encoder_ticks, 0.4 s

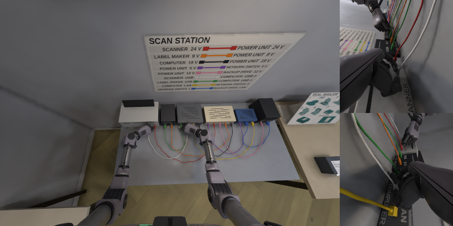R joints 3 0 75 60 -47 -128, 501 -141 38, 68 4 -74, 9 99 14, 4, tips 16 32 108, 22 59 110, 5 45 62, -12 43 56, -28 41 51. L joints 0 3 78 63 -43 -128, 491 177 39, 70 1 -72, -15 98 -13, 5, tips 16 -32 108, 22 -58 109, 5 -46 62, -12 -43 56, -28 -40 51. Torso joints 604. Base. Head 0 66. Camera 219 0 934, 41 0 -91, 0 -100 0
2082,2050,2900,2731,1517,595,4,16,32,108,22,59,110,5,45,62,-12,43,56,-28,41,51,2043,2085,2937,2767,1561,596,5,16,-32,108,22,-58,109,5,-46,62,-12,-43,56,-28,-40,51,604,0,0,2048,2047,2799

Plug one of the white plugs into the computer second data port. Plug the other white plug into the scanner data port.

2087,2052,2894,2733,1518,594,7,16,30,108,22,61,109,5,45,62,-12,43,56,-28,41,51,2049,2083,2931,2768,1561,594,7,16,-31,108,22,-59,109,5,-46,62,-12,-43,56,-28,-41,50,604,0,0,2048,2047,2799
